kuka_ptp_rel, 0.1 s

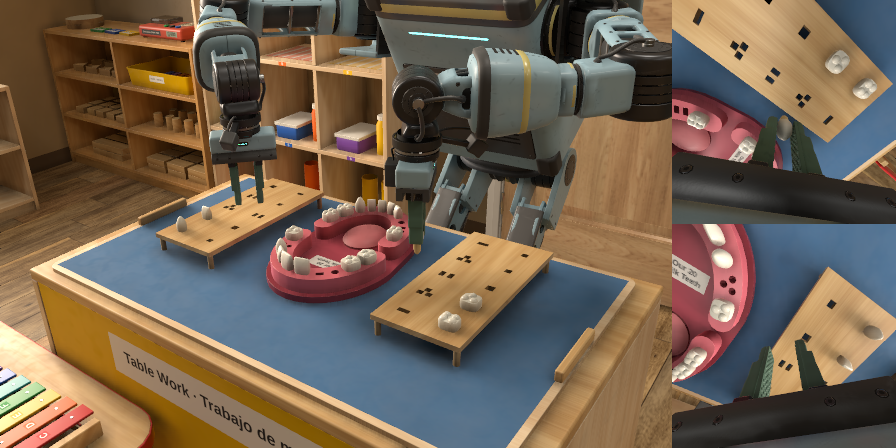R joints 128 32 -107 88 -83 77 9, 567 -173 111, 0 0 -100, 71 -70 0, 28. L joints 119 34 -90 90 89 -90 -9, 562 176 131, -1 0 -100, 90 43 0, 18. Torso joints 360. Base. Camera 1342 658 586, -70 -57 -43, -62 79 -5

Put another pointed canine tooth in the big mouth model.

R: PTP_REL {A1 -0.16, A2 1.86, A3 0.26, A4 0.09, A5 -0.38, A6 0.27, A7 -8.18}
L: PTP_REL {A1 -0.19, A2 -3.27, A3 0.28, A4 -3.31, A5 -0.14, A6 -0.20, A7 4.18}
L: GRIP(10.0)
